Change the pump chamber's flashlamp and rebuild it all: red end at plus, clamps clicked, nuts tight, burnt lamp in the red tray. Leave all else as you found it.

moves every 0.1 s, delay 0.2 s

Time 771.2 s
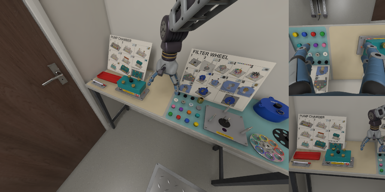C548 R526588346500600500411500546126t518426647i518574647m482574647r482426647e543480265 E528546

hold
R501500500
R502500499 B500500501
R503500499500501500500 B501500503
R504500499 B502500504
R506500498500501500500 B502500505
R508500497500501500500 B502500507
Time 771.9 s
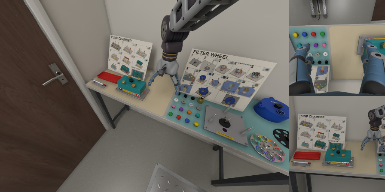C548 R526588346500600500411500546126t518426647i518574647m482574647r482426647e543480265 E528546

R509500497500502500500 B502500508
R511500497500502500500 B503500509
R512500496500502500500 B504500510
R513500495500502500500 B504500512
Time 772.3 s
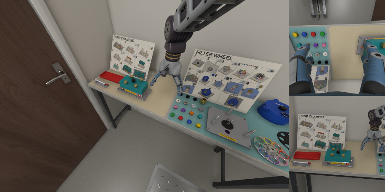C548 R529588345500600500412500548126t518426647i518574647m482574647r482426647e544480264 E528546

R514500495500503500500 B504500513
R515500494500503500500 B505500514
R517500494500503500500 B506499515
R518500493500503500500 B506499516
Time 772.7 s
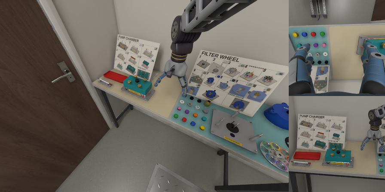C547 R533584345500600500414500552126t518426647i518574647m482574647r482426647e544474263 E528546

R518500492500503500500 B506500517
R519500492500504499500 B506500518
R520500491500504499500 B506499519
R520500490499504500500 B506499520
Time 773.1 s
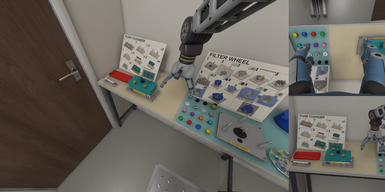C546 R539583340499600500417499555126t518426647i518574647m482574647r482426647e546472259 E528546

R521500490500504500500 B507499520
R522501489500504500500 B508499521
R522500488500504500500 B508499522
R521500488500504500500 B508498523
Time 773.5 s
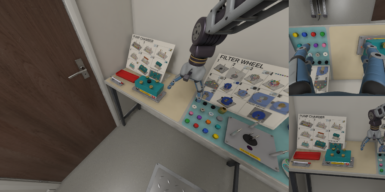C546 R554587339500600500421500561126t518426647i518574647m482574647r482426647e553475258 E528546

R522499487500505500500 B508498523
R523500487500505500500 B508499523
R523500486499505499500 B508498524
R523500486499505499500 B508498524
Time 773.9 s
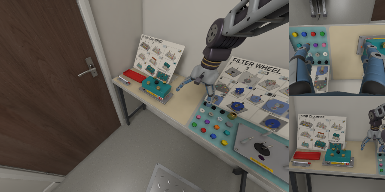C547 R560583333499600500424499565126t518426647i518574647m482574647r482426647e554470253 E528546

R522500485500505500500 B509498525
R521500485500505500500 B508497525
R522500484500505500500 B508497525
R521500484500505500500 B509498525
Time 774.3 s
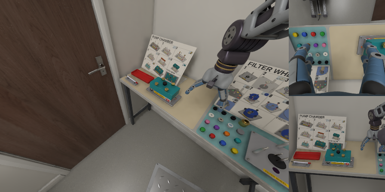C546 R569578331499600500430500572126t518426647i518574647m482574647r482426647e553464253 E528546

R521500484500505500500 B509497524
R520500484500505499500 B508496524
R520500484500505499500 B508497524
R519500484499504500500 B508497525
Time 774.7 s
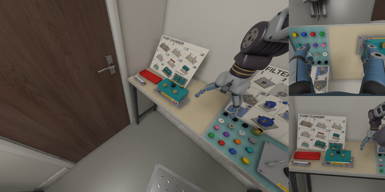C546 R579584318499600500435499576126t518426647i518574647m482574647r482426647e557469242 E528546

R519500483499504500500 B508496524
R517500483500505500500 B508496524
R517500484500505500500 B507497523
R516500484500504500500 B507497522
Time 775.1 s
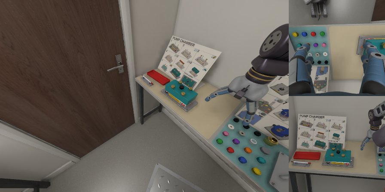C546 R587584312499600500441500581126t518426647i518574647m482574647r482426647e556469240 E528546

R515500484500504499500 B507496522
R515500485500505499500 B507496522
R514500485499504500500 B506497521
R513500485499504500500 B505496519
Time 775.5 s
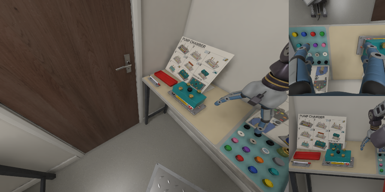C547 R595586301500600500446500584126t518426647i518574647m482574647r482426647e558470232 E528546

R513500486500504500500 B505496518
R512500487500504500500 B506497518
R511500488500503500500 B505497518
R510499487500503500500 B505497516
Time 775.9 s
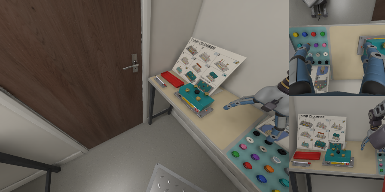C546 R600586300499600500451500587126t518426647i518574647m482574647r482426647e557470235 E528546

R509500488500503500500 B504497515
R508501490500503500500 B504497514
R507500490 B504498513
R507500492499502499500 B503497512
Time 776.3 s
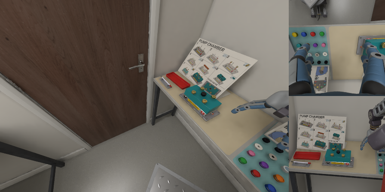C546 R602586294499600500457500590126t518426647i518574647m482574647r482426647e554469232 E528546

R506499492499502499500 B502497510
R506500493500502500500 B503498509
R505500493500502500500 B503499508
R504500495 B502499507
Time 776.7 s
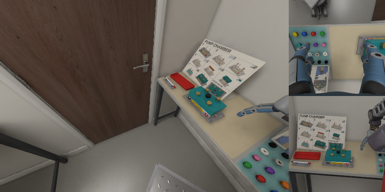C547 R608579286500600499460500592126t518426647i518574647m482574647r482426647e556462228 E528546

R503500496500501500500 B501499506
R502500497 B501499504
R501500498 B500499503
R501500499
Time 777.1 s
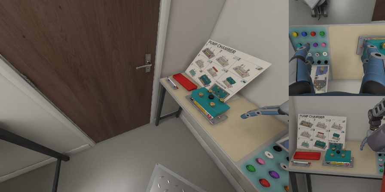C546 R610585288500600500461500592126t518426647i518574647m482574647r482426647e557468231 E528546

hold
hold
hold
hold
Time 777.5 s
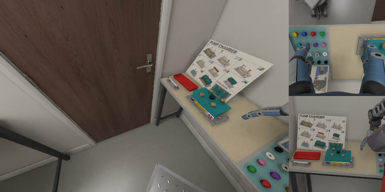C546 R611585287500600500462500592126t518426647i518574647m482574647r482426647e557468231 E528546

E492498
E469491
E437481
E404472
E382465
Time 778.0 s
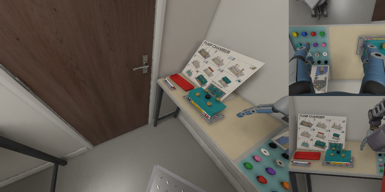C546 R608579287500600500459500591126t518426647i518574647m482574647r482426647e556462229 E524545

E375463
E386466
E412474
E447485
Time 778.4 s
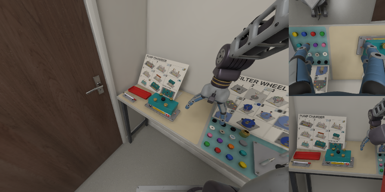C538 R571587328500600500423500564126t518426647i518574647m482574647r482426647e550471254 E496537

hold
hold
hold
hold
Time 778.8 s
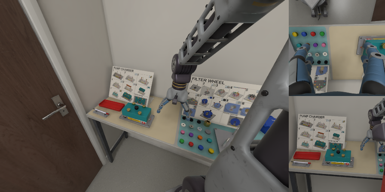C533 R535594347500600499408500539126t518426647i518574647m482574647r482426647e536477269 E482533

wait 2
R491501505500498500500t500502500i500498500m500498500r500502500
R481501510500496500500t500505500i500495500m500495500r500505500
R472502515500494500500t500508500i500492500m500492500r500508500
R468502517500492500500t500510500i500490500m500490500r500510500
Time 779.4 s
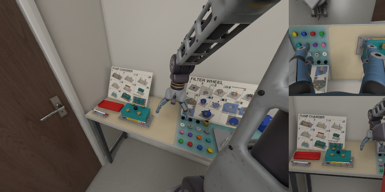C533 R538588348500600499407500536126t518426647i518574647m482574647r482426647e540472271 E482533

R465502519500492500500t500510500i500490500m500490500r500510500
R465501519500492501500t500508500i500490500m500490500r500511500
R465502519500492501500t500506500i500489500m500489500r500511500
R466502519500492500500t500505500i500489500m500489500r500511500
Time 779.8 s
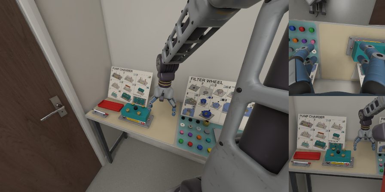C533 R523589355501600499403501526107t518438647i518561647m482561647r482439647e537473279 E482533

R465502519501492500500t500506500i500489500m500489500r500511500
R465502519501492501500t500507500i500489500m500489500r500511500
R465502519500492501500t500508500i500489500m500489500r500511500
R465502519500492501500t500508500i500489500m500489500r500511500
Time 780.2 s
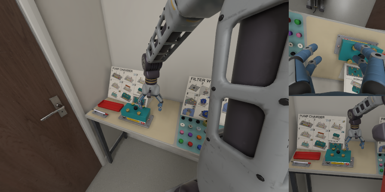C533 R510590363501600499401501515089t518445647i518550647m482550647r482450647e532475288 E482533

R465502519500492500500t500508500i500489500m500489500r500511500
R465502519500492500500t500508500i500488500m500488500r500512500
R465503519500492501500t500509500i500488500m500488500r500511500
R466502519501492501500t500510500i500494500m500494500r500506500
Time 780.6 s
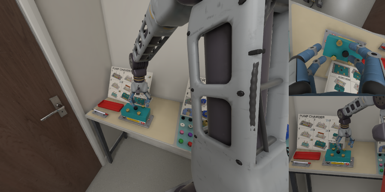C533 R492590372500600499400501501063t518456647i518536647m482536647r482465647e524479297 E482533

R469504518501493500500t500510499i500496499m500496499r500504499
R474506514500494500500t500511500
R482509510500496501500t500505499i500491498m500491498r500509498
R489511506501498501500t500515495i500475491m500475491r500525491
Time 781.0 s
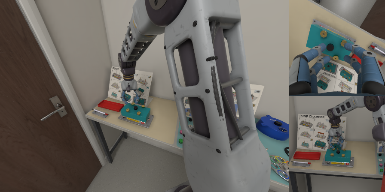C533 R479591379500600500400500491043t518467647i518526647m482526647r482474647e516485306 E482533

R495512503t500502500i500501501m500501501r500499501
R498510501500499500500
R500505500
Ri500506501m500506501r500494501
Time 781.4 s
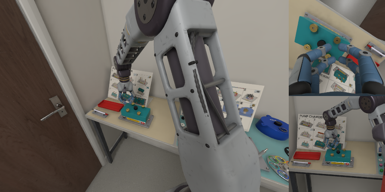C533 R472596383500600500401500486014t518481644i518510642m482510642r482490642e513488310 E482533

hold
hold
R500511500
R500522501
